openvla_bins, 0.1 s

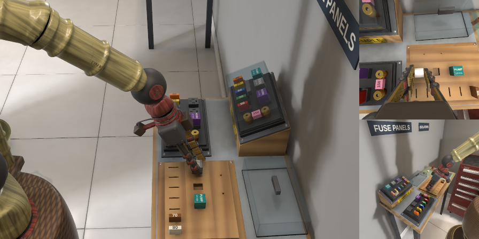R 42 112 1171, 40 67 62, 3 67 -74, 27. Camera 906, 0 -74 -68

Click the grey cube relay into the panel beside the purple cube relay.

128 124 125 128 128 128 0
